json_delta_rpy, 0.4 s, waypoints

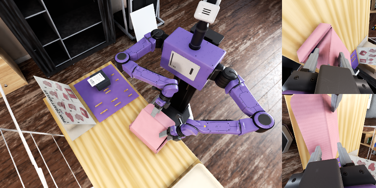R 437 32 1009, 50 -2 -87, 87 -3 50, 47. L 500 158 941, 38 -44 -81, 43 -69 58, 57. Base. Camera 841 223 2000, -39 -30 -87, -63 77 2

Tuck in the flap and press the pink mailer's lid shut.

{"right": {"position": {"x": -4.8, "y": 0.5, "z": -15.4}, "rotation": {"roll": 0.4, "pitch": 0.7, "yaw": -0.7}}, "left": {"position": {"x": -0.2, "y": -0.5, "z": -0.6}, "rotation": {"roll": 0.4, "pitch": 0.8, "yaw": 0.0}, "grip": 0.59}}
